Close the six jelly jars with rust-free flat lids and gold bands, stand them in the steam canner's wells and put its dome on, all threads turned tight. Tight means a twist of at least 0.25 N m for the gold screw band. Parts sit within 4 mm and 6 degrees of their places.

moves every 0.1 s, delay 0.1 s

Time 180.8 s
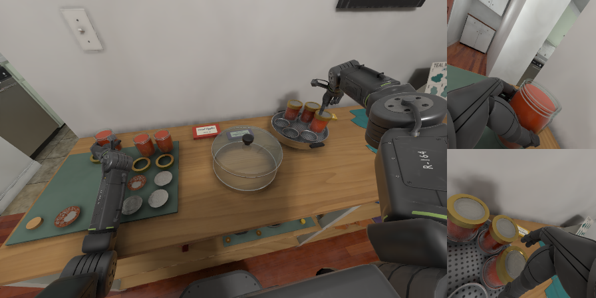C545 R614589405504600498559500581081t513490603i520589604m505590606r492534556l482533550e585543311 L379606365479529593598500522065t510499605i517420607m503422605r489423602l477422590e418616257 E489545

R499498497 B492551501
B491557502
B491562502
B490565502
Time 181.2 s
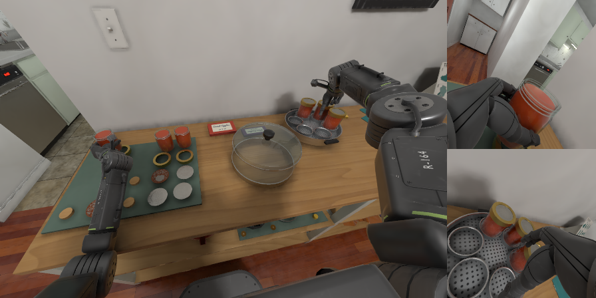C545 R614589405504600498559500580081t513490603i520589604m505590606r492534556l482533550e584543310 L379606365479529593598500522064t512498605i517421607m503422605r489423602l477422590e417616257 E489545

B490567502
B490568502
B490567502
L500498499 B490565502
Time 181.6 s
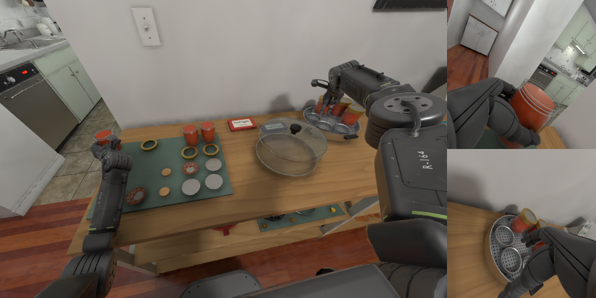C545 R615588405504600498559499580081t513490603i520589604m505590606r492534556l482533550e585543310 L379606366479529593598500522064t512498605i517421607m503422605r489422602l477422590e418616257 E489545

B491562501
B492557501
B493551501
B493544501
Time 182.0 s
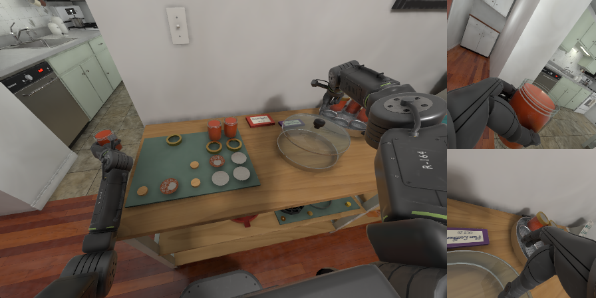C545 R615588405504600498559499580081t513490603i520589604m505590606r492534556l482533550e586543311 L380606366479529593598500522064t512498605i517421607m503421605r489422602l477422590e420616258 E489545

L502497499500500500500 B494536501
B496527501
B498518501
B499509500
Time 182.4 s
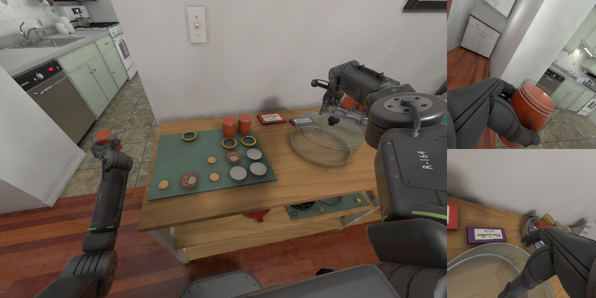C545 R615588405504600498559499580081t513490603i520589604m505590606r492534556l482533550e588543312 L380606366479529593598500522064t512498605i517421607m503421605r489422602l477422590e422616259 E489545

hold
hold
hold
hold
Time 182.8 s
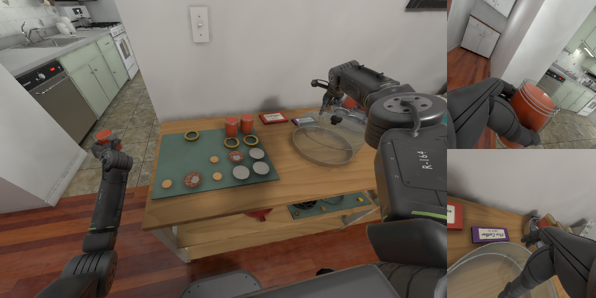C545 R615589405504600498559500580081t513490603i520589604m505590606r492534556l482533550e588543312 L379606366479529593598500522064t512498605i517421607m503421605r489422602l477422590e421616259 E489545

hold
hold
hold
R493499493500498500500 L506497496500502500500
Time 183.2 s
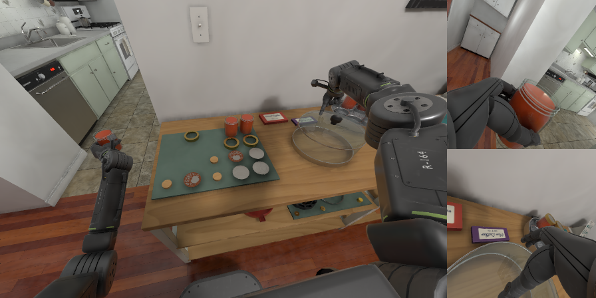C545 R615588405504600498559499580081t513490603i520589604m505590606r492534556l482533550e588543312 L379606366479529593598500522064t512498605i517421607m503421605r489422602l477422590e421616259 E489545

R485500488500495500500 L513496492500504500500
R470501478500488500500 L526496485500508500500
R457502469500482501500e541492467 L538495478500512500500
R443504460500475502500 L550495473500517500500e498514464
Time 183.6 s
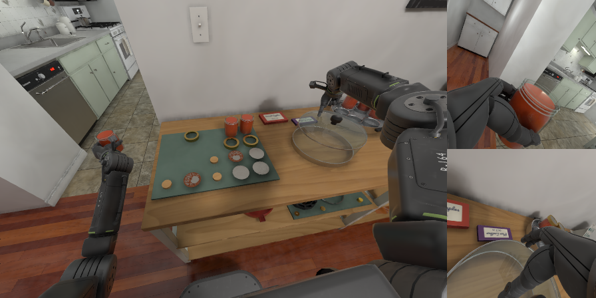C545 R609589401505600498552499585081t513490603i520589604m505590606r492534556l482533550e599539304 L385605363485530594599500516064t512498605i517421607m503421605r489422602l477422590e422619253 E489545

R434505455501469502500 L559495469501522500500e494512458
R429508452500464502500 L563497467501526500500e489509455
R427510451500461502500 L565498466500528500500e485505455
R427511451499459502500 L565499466500530500500e480500457
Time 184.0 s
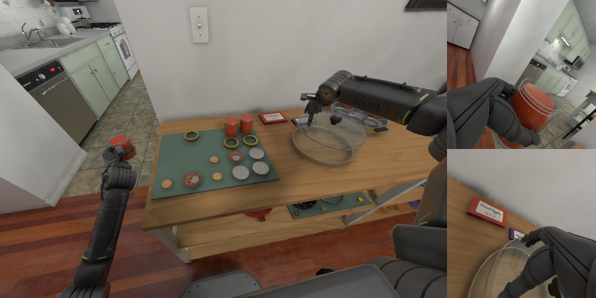C545 R586592387505600501518499598081t513490603i520589604m505590606r492534556l482533550e611541292 L406604353509529595600500491064t512498605i517421607m503421605r489422602l477422590e419623238 E489545

R427512451499457502500 L566500466500531500500e476495461
R428513451499457502500 L566500467500533500500e473490465
R428515452499457502500 L566500467500534500500e470486471
R428516452498457502500 L566501467500534499500e469482477
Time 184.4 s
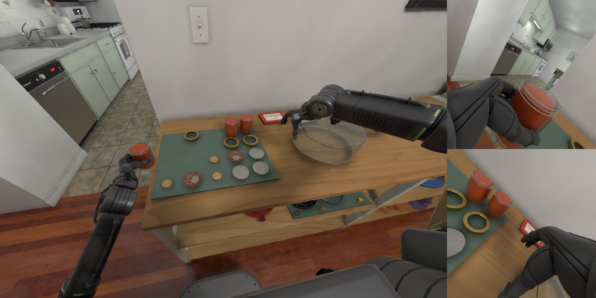C545 R562596370503600502469499595081t513490603i520589604m505590606r492534556l482533550e614543289 L430605342542530586590500456064t512498605i517421607m503421605r489422602l477422590e411621226 E489545

R428518453498458502500 L565502467500533499500e469481485
R429520453498460502500 L565503467500533500500e471481492
R432523454498463502500 L566504467500533500500e475482500
R438525458498468501500 L566505467500531500500e480484507
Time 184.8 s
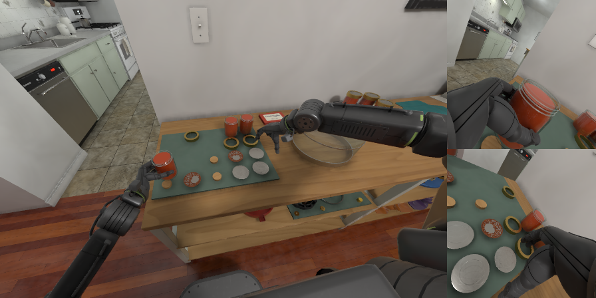C545 R537603354502600501428500569081t513490603i520589604m505590606r492534556l482533550e610543294 L454606331571529564567500425064t512498605i517421607m502421605r489422602l477422590e403615222 E489545

R446526464499473501500 L566506468500530499500
R460523473499481501500 L564509468500528499500
R474518481499487501500 L562513470500525500500
R486511489 L554517473500521500500
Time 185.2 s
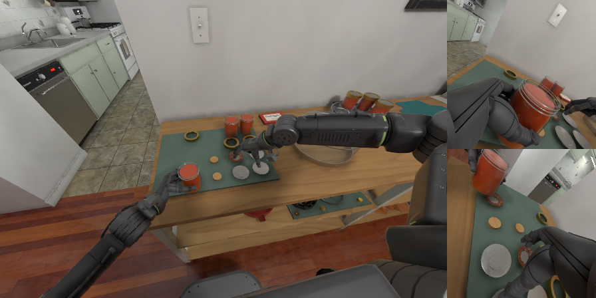C545 R520611343501600500411501545081t513490603i520589604m505590606r492534556l482533550e604544301 L477609320589529536538500407064t512498605i517421607m502421605r489422602l477422590e401613226 E489545

R494505495500497501500 L544519478500517500500
L529519485500512500500
L517517491500507500500
L508512495
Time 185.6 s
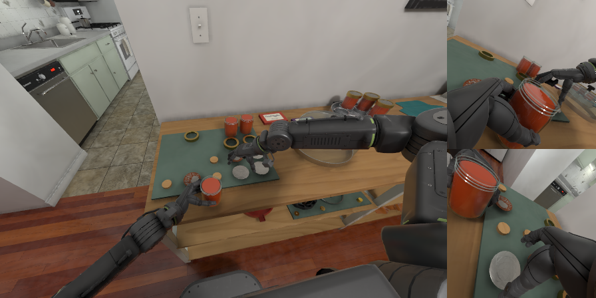C545 R518613341500600500409500541081t513490603i520589604m505590606r492534556l482533550e603545302 L492616312594529519519500402064t512498605i517421607m502421605r489422602l477422590e402615229 E489545

L503507497t502468496i500510502m502514499r500507501
hold
hold
Lm501513499r501505500
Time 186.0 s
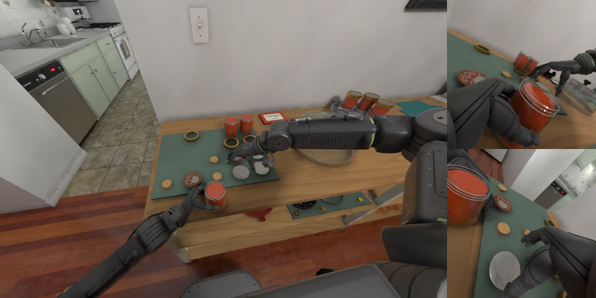C545 R518613341500600500409500541081t513490603i520589604m505590606r492534556l482533550e603545302 L493618312594529518518500402065t512498605i517419607m503422605r488423603l477422590e403615229 E489545

L500500499
hold
hold
hold
hold
R500499500
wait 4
Ri499500500m500494500
Ri496500500m499474496
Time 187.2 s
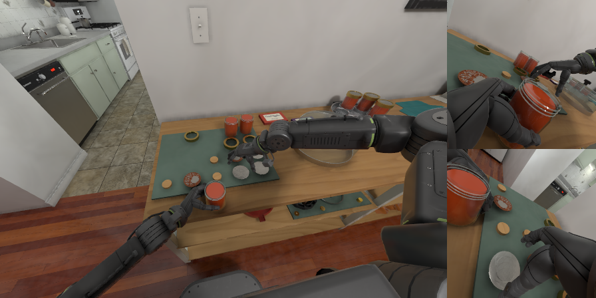C545 R518613342500600500409500541081t513490603i520589604m505590606r492534556l482533550e603545302 L493618312594529518518500402065t512499605i517419607m504422605r489423603l477422590e403615229 E489545

Ri494500500m499454479
Ri494500500m500455465
Rm502472462
hold
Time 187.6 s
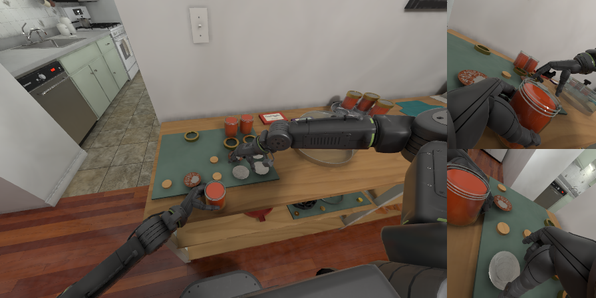C545 R518613342500600500409500541063t513490603i514589604m504541580r492534556l482533550e603545302 L493618312594529518518500402065t512499605i517419607m504422605r489423603l477422590e403615229 E489545

Ri499500500
Rm500500496
R500501499t500502501i500497501
R500505500t500505502i500495502
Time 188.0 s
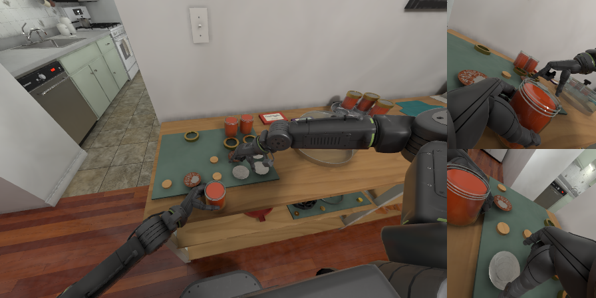C545 R518613342500600500409500541060t513490603i513589604m505537563r492534556l482533550e603545302 L493618312594529518518500402065t512499605i517419607m504422605r489423603l477422590e403615229 E489545

R500511500t500516504i500484504m500500498r500500498l500500498
R500519500t500504501i500497501m500499500r499500500l500499500
R500524500t500498499i500504499m500500501r499500500l500499500 Lt502467496i500511501m500513499
R500522500r500500501l500500501
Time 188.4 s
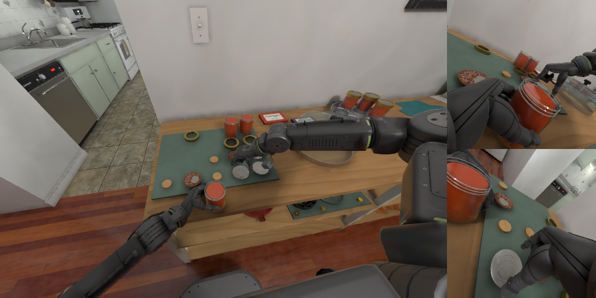C545 R518618342500600500409500541046t513499606i513579607m505536561r491534555l482533549e602547304 L493618312594529518518500402065t512499605i517419607m504422605r489423603l477422590e403615229 E489545

R500516500
R500508499
hold
hold
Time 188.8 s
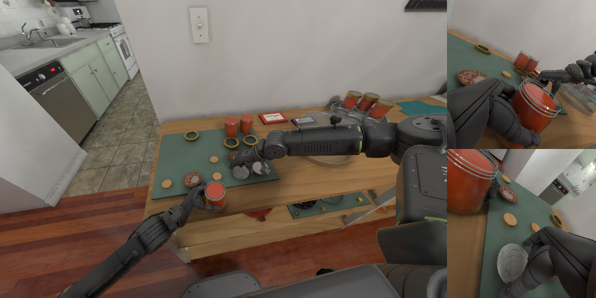C545 R518623342500600500409500541056t513493604i513586605m505537563r492534556l482533550e601549304 L493618312594529518519500402066t512499605i518419607m503422606r489423603l477422590e403615229 E489545

R500500499
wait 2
Rt500507501i500495501
hold
Rt500507500i500495500
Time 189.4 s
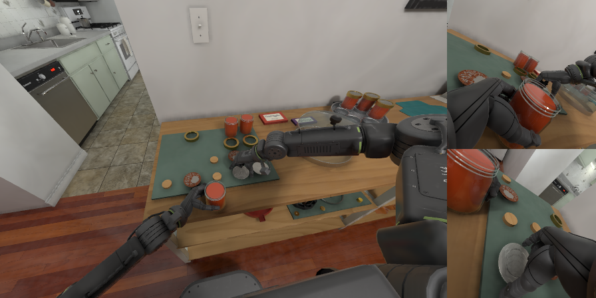C545 R518624342500600500409500541049t513497605i513582606m505537563r492534556l482533550e601550304 L493618312594529518518500402066t512499605i518419607m503422606r489423603l477422590e403615229 E489545

Rt500504500i500497500
Rt500504500i500497500
Rt500505500i500496500
Rt500501500i499500500
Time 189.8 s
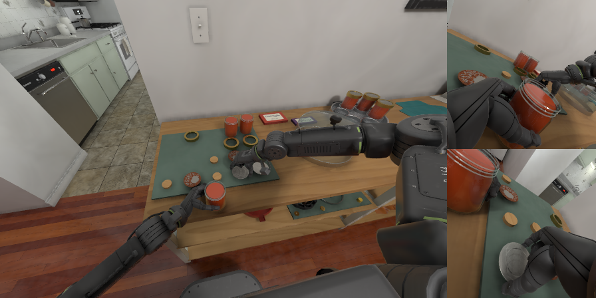C545 R518624342500600500409500541044t513502604i513579605m505537563r492534556l482533550e601550304 L493618312594529518518500402066t512499605i518419607m503422606r489423603l477422590e403615229 E489545

Rt500505501i500496501m500500499r500500499l500500499
Rt500506501i500494501m500500497r500500497l501500498
hold
Rm500500497l501500498 Lt503466496i500510501m500511499r500505501
